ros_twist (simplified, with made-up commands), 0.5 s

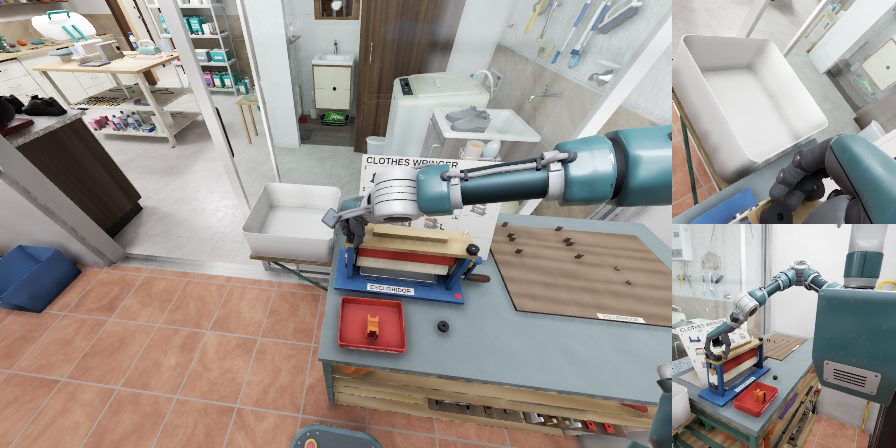R 502 23 201, 0 0 -100, 86 52 0, 29, tips 15 25 125, 24 69 126, 6 68 125, -10 40 65, -21 39 59. Base. Camera 133 8 623, 69 10 -72, 14 -99 0

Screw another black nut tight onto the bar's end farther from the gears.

twist: {linear: {x: 0.002, y: 0.001, z: 0.001}, angular: {x: 0.00, y: -0.02, z: 1.13}}
gripper: {position: 0.029}
thumb: {thumb_x: 0.000, thumb_y: 0.000, thumb_z: 0.000}
index: {index_x: 0.000, index_y: 0.000, index_z: 0.000}
middle: {middle_x: 0.000, middle_y: 0.000, middle_z: 0.000}
ring: {ring_x: 0.000, ring_y: 0.000, ring_z: 0.000}
little: {little_x: 0.000, little_y: 0.000, little_z: 0.000}
cmd_vel: {linear: {x: 0.000, y: 0.000}, angular: {z: 0.000}}
